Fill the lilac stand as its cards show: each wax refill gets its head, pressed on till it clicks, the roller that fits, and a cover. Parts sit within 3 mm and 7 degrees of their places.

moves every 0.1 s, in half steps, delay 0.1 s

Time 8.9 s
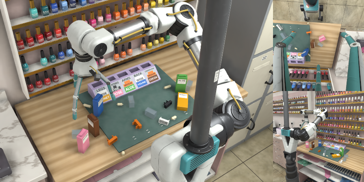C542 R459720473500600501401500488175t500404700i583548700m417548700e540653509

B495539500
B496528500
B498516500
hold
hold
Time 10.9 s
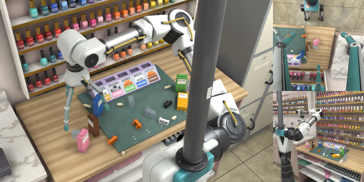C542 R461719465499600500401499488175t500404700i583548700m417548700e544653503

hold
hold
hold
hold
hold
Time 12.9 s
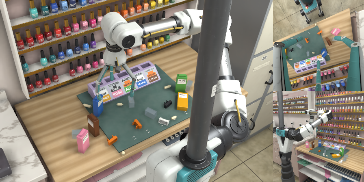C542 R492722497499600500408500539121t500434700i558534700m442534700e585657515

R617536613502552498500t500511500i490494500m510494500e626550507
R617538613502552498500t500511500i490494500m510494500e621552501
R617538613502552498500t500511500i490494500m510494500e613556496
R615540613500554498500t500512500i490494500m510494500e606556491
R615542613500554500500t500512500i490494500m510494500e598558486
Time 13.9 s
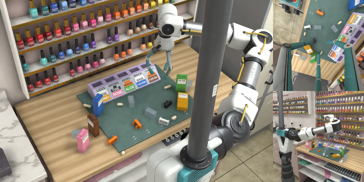C542 R542741547500600499463500593047t500470699i526515698m474515698e627680511

R611556606502550500500i503501501m498501501
R602560597500546498500
R589558586502540498500
R562550561502530498500
R538540536502518498500
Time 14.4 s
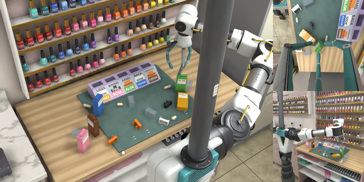C542 R564753569500600499497501600050t500469699i527515699m473516699e634687509

R517522514
hold
R502500498502502500500
hold
hold
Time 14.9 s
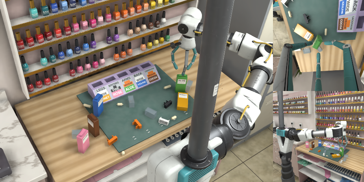C542 R567758573500600500503500600050t500469699i527515699m473516699e634688509

hold
R500516498500498500500e500498498
R502536498
R502552498500498500500
R502556498
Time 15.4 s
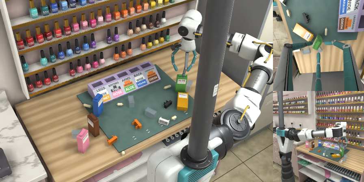C542 R567763573500600500502500600050t500469699i527515699m473516699e635689509

R500546496
R500532496t500503500i498499500m502499500
R498516498t500508500i493496500m507496500
Rt500512500i490494500m510494500
Rt500512500i490494500m510494500
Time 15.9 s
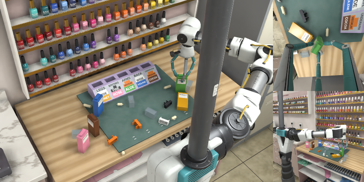C542 R568770573500600500502500600037t500476700i522513700m479513700e635691509

R500498496t500501500i499499500m501499500
Rt500506497i494494497m506494497
Rt500512495i487489494m513490494
Rt500517494i483488493m517488493
R500494496i486489495m514488495
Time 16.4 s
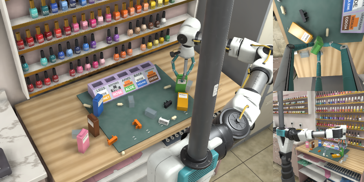C542 R568770573500600500502500600027t500477699i515511698m486512698e635691509

R498482498t500516496i491489496m509488496
R494464497502498500500t500515496i493487497m506487497
R470442497502492500500m506487496
R440428496502484500500i494487496m506486496
R398424497500474500500i488490495m512490495e428458535
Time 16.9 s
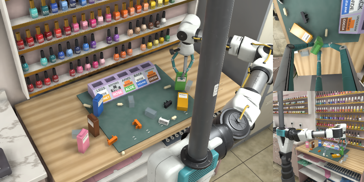C542 R564763573500600501498499600026t500476699i513510698m486510698e633689510

R365430498500466500500e401452544
R345440500500462500500e380450546
R337452503502460500500i492490496m509490496
R334460508502460500500
R334468512502460500500
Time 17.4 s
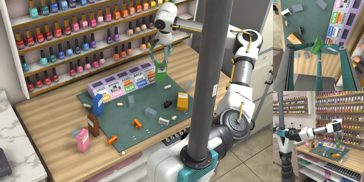C542 R532751574500600501471499596024t500476699i511511697m489511697e608679519

R335476517502462502500i493489496m508489496
R336480525502464502500e332492514
R352490534502468502500
R369496540504474500500i491490495m509490495
R407502540504484500500
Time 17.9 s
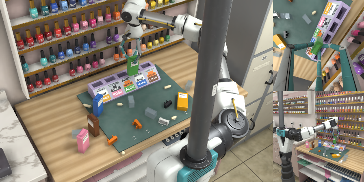C542 R499748580499600501448499585024t500476699i511511697m489511697e572678522

R442504532
R474502519502496502500
hold
hold
R500496498502500500500
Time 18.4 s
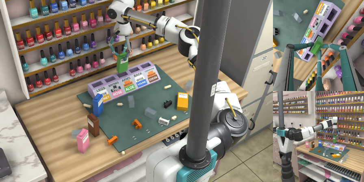C542 R491750585498600501444498583023t500476699i510511697m490511697e560680520

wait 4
R500494496
hold
hold
hold
R503506494
R505518492500502500500
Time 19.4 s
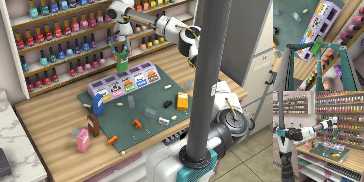C542 R491749585499600502444498583023t500476699i510511697m490511697e561680520

R505528492
R503528494
R502522496
R500516496
R500516496e490508501
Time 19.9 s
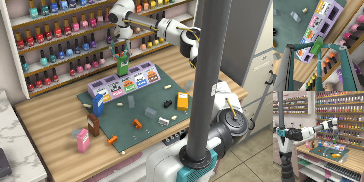C542 R492755585499600502445498584023t500476699i510511697m490511697e562683521

R500518496
R500524496
R500528496
R500534496
R500534496
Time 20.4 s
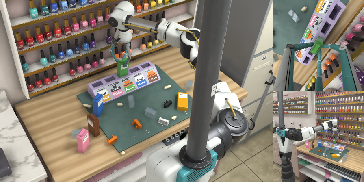C542 R492761585499600502445498583023t500476699i510511697m490511697e563685522

R500532496
R500528496
R501524494
R501518494
R501512494
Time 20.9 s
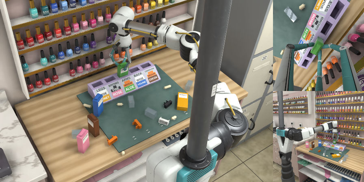C542 R492766585498600502445497583023t500477699i510512696m490512696e563688522

hold
hold
hold
hold
R500496496t500514496i492488496m509487496
hold
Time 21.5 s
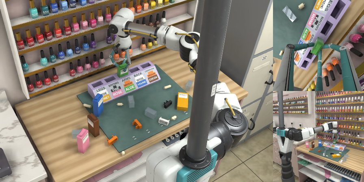C542 R492767585498600502445498583023t500478699i510512697m490512697e562688522

hold
hold
R500496496
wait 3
Rt500513497i492489496m508489496
Rt500506498i496495498m504494498
Rt500500499i501500500m500500501
Rt500499500i501500500m499500500
Rt500499500i501500500m499500500
Rt500498500i502500500m498500499
Rt500497500i503501500m497501500
Rt500494500i512503501m487504501
Rt500496501i514503502m485503502
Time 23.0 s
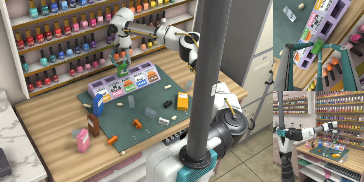C542 R492767585499600502445498583032t500473699i514514697m487514697e562688522

Ri510501502m490501502
Rm496500501
R500490496t500499500i502500500
R503478494i501500500m499499500
R503452494
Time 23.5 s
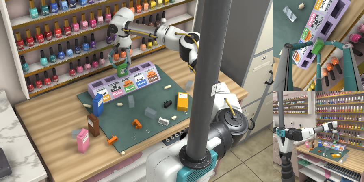C542 R492767585499600502445498583049t500469699i527516699m474516699e562688522

R503424494
R492410479500494500500
R481414454500488500500
R461432417500476498500
R444450385498466498500e505462492
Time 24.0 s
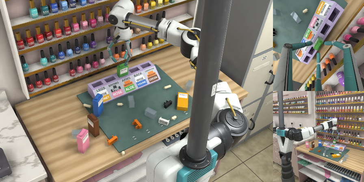C542 R490752581498600502441497581050t500468699i527516699m473515699e564681521

R430468362498460498500e497470494
R424484349498456498500e487474491
R424500345498454498500
R424514347498454498500
R429526358498458500500
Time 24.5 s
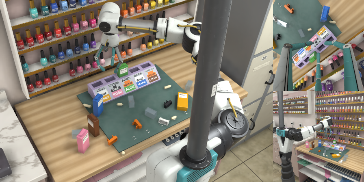C542 R475747552500600501420499560050t500468699i527516699m473515699e562675519

R435540370498462500500e460512494
R450544402498470500500
R471544437498482500500
R485532466498490500500
hold
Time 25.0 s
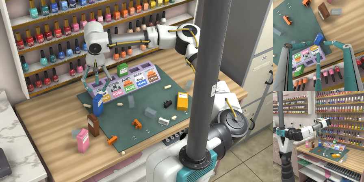C542 R464756530500600501408500540050t500468699i527516699m473515699e556678518

hold
hold
R500498498
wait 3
R498498498
hold
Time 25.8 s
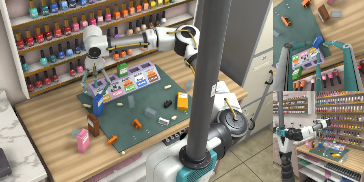C542 R464758529500600500408500539050t500468699i527516699m473515699e556678519

hold
hold
R498518496
R498538496502502502500
R498556496
R500558498
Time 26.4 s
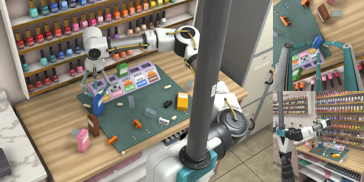C542 R464762529500600500408500539050t500468699i527516699m473515699e555681519

R500546498
R500534498t500503500i499499500m502499500e498514502
R500516498500500500500t500508500i494496500m507496500
Rt500512500i491494500m510494500
Rt500512500i491494500m510494500
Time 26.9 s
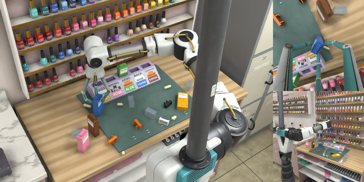C542 R464770529499600500408499539040t500474699i523514699m477513699e555684520

Rt500499500i490494500m499500500
Rt500504498i497497498m504496498
Rt500511496i492493496m511491495
Rt500519494i489491494m518488493
Ri487489495m516488494
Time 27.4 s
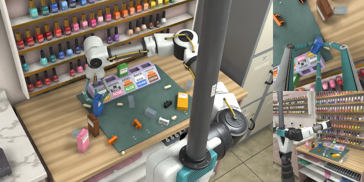C542 R464770529499600500408499539030t500476699i517512698m484511698e555684520

R498484496t500518495m511488496
R500468498t500516495i491488496m508487496
R508436505500502500500m507486496
R519410514500506500500
R535386532500512500500i493487496m507486496
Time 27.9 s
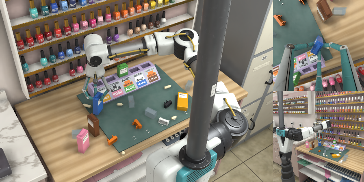C542 R464764530499600500408499540026t500476699i514511698m487511698e557681519

R551376548500516500500e543448497
R564374561500520500500e551446495
R575380572500524500500i488491495m513490495
R582388581500526500500
R585398588500528500500
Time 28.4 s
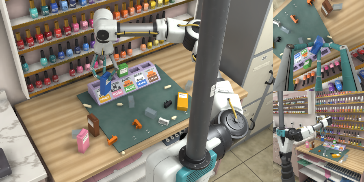C542 R476739542499600500415499552025t500476699i512510697m488511698e568670519

R588412596502530500500i492489496m509488495e543474497
R590424602502530498500e533480495
R591440610502532498500e523488496
R590462616502532500500e512502503
R584496622502532500500m507487496e499514506
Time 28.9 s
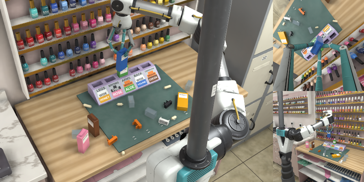C542 R495723565499600501428498570024t500476699i512511697m490511697e575666518

R576530621502530500500
R555570610502526500500
R534598594502520500500i493488497m507486496
R515614570502512498500
R501608550502506498500
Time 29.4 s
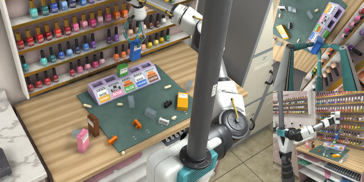C542 R508734589498600501443498582024t500476699i511510697m489510697e571676521

R495584530e463548506
R495556513502502500500e471530505
R496528504
Ri494488496
hold
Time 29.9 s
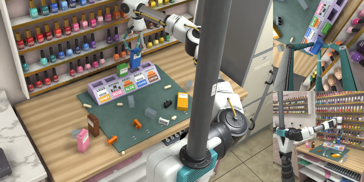C542 R507750595499600501445498584024t500476699i511510697m489510697e567682522

hold
hold
Ri495488497m506486496
hold
R501494494
R503494492
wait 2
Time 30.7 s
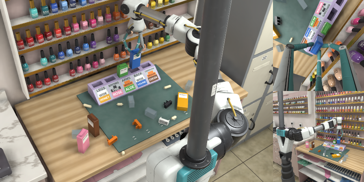C542 R507750595499600502445498584024t500475699i512510697m489510697e568681522

Rt500518495i496487496m506486496
R498496496
hold
R498502496
R496510498500498500500i496488497m505486496
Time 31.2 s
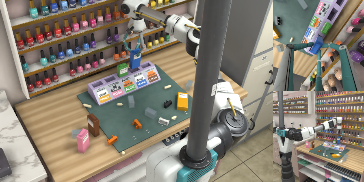C542 R507750595499600502445498584024t500475699i512509697m489510697e568682522

R496520498500496500500
R496524498
R498522498
R500518498
R500514496i497488497m504485496
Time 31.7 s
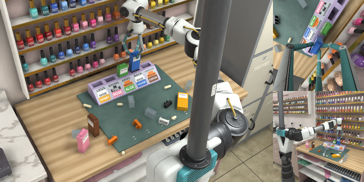C542 R507754596499600501444498583024t500475699i512509697m489510697e567684522

R500516496
R501520494
R501526494
R500532496
R500534496i490492496m511491495
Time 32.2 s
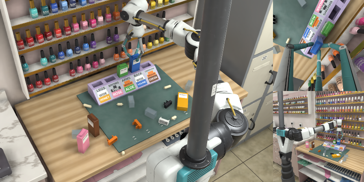C542 R507760596499600501444498583024t500475699i512509697m488509697e568687523

R500534496
R498528496
R499522494t500517496i492489496m510489495e492512499
R498514496e488508499
R501506494
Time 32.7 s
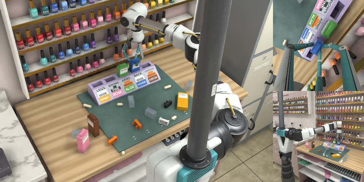C542 R507767596499600501444498583023t500476699i510511697m490511697e568690523

R500502496
Ri492488496m509488496
hold
hold
Rt500509498i496494498m504494498
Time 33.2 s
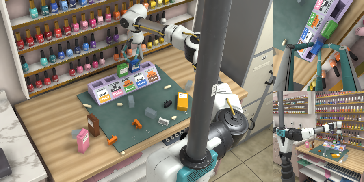C542 R507767596499600501444498583025t500476699i511512697m489512697e568690523

Rt500501500i500500501m500500499
Rt500499500i501500500m499500500
Rt500498500i502500500m499500500
Ri502500499m498500500
Rt500498500i503501500m497501500
Rt500494500i512504501m487504501
Ri514503502m486504502
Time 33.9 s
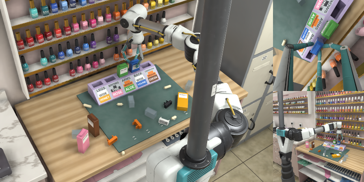C542 R507768596499600501444498583035t500471699i516514697m484514697e568690523

Rt500498500i510502502m490502502
Ri504500501
R500488496
R501474494i501500500m499500500
R501452494
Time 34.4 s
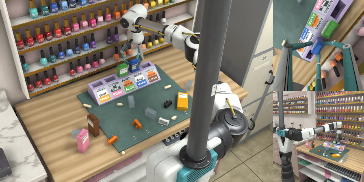C542 R507766596498600501444498583049t500469699i526516699m473516699e568689523

R501428494
R496418483500506500500
R484422462500514500500e503460494
R469438428500530500500
R453452392500544500500
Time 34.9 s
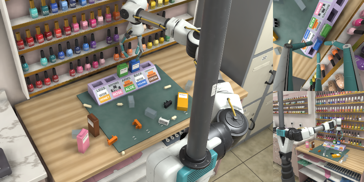C542 R504752591498600502450498587050t500469699i527516699m473516699e570682522

R442466363498558500500
R434478348498564500500e525466493
R432486344496568500500e509466491
R430492342496568502500e497470492
R430498342496568502500e485472490
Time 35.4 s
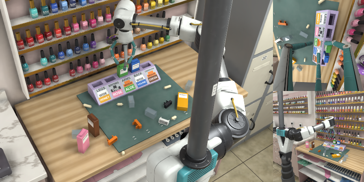C542 R491747561499600502493498600050t500469699i527516699m473516699e576673521

R430506342498568502500
R430506344498568500500
R430510342498568500500
R430516344496568500500e444474482
R430524344496568502500
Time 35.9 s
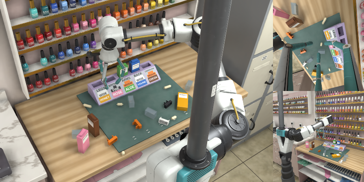C542 R476750527500600501541499591050t500469699i527516699m473516699e567667518

R433528352498566502500
R440536365498560500500
R453538394498546500500
R469538430498532500500
R484528462
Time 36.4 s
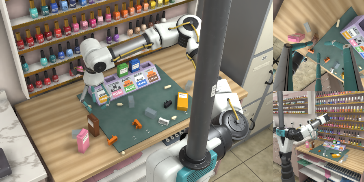C542 R464757502500600500573499568050t500469699i527516699m473516699e553665513

R494516483500508502500e492504499
R499506492
hold
hold
hold
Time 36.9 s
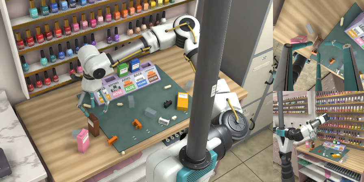C542 R464760500500600500576500565050t500469699i527516699m473516699e552665513

hold
hold
R500498500
hold
hold
R498498498
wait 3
R498518498500494500500
